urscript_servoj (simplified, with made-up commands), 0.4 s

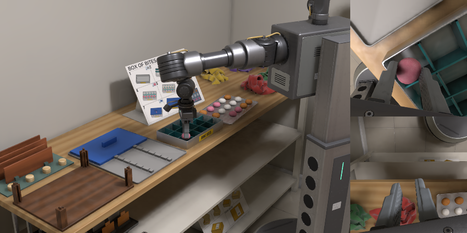R joints 139 42 -121 137 -67 27 142, 381 -280 317, 1 0 -100, -62 78 0, 20. L joints 95 91 -121 131 -70 -17 17, 258 496 61, 0 0 -100, 94 -33 0, 32. Torso joints 759. Camera -1438 1388 991, 82 -41 -41, -45 -89 -1
right: servoj([2.4317, 0.7375, -2.1177, 2.3892, -1.1705, 0.4650, 2.4736])
right: rq_move(209)
left: servoj([1.6569, 1.5845, -2.1144, 2.2802, -1.2146, -0.2932, 0.3053])
left: rq_move(180)
set_torso([0.759])

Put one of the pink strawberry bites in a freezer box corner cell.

right: servoj([2.4316, 0.7380, -2.1181, 2.3890, -1.1708, 0.4648, 2.4727])
left: servoj([1.6508, 1.5772, -2.1192, 2.2781, -1.2048, -0.3004, 0.3087])
left: rq_move(183)
